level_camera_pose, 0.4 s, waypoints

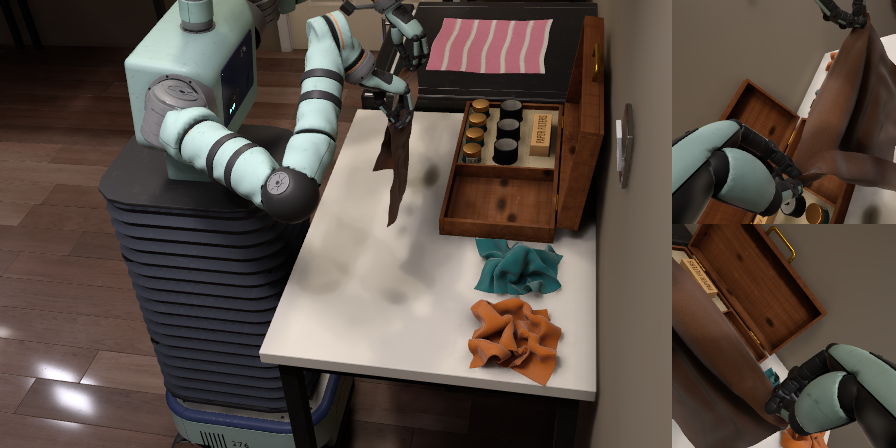R 23 800 1284, 0 100 0, 100 0 -8, 0, tips 11 45 99, 18 36 101, 3 48 106. L 69 797 1486, 0 100 0, -75 0 66, 0, tips 13 -36 103, 18 -47 105, 3 -45 104. Base. Camera 1087, -6 62 78, 100 10 0
R506700571500600500600500492000t500500500i500500500m500500500 L517699621500600500425500566000t500500500i500500500m500500500 B500500500

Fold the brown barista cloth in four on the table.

Rt505515491i498492495m501487493 L517699622t503477487i498519490m501507496
